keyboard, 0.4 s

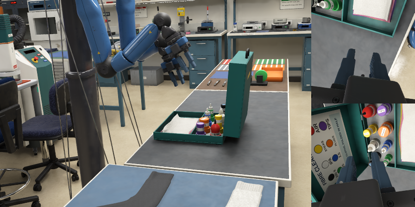R 127 276 1490, 47 87 -16, -82 50 28, 28. L 93 397 1740, 32 94 -11, -89 34 31, 28. Base. Camera 586, -2 28 96, 100 6 0

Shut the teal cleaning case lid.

R> d66 r52 s1 k1 l3 L> d16 f3 w40
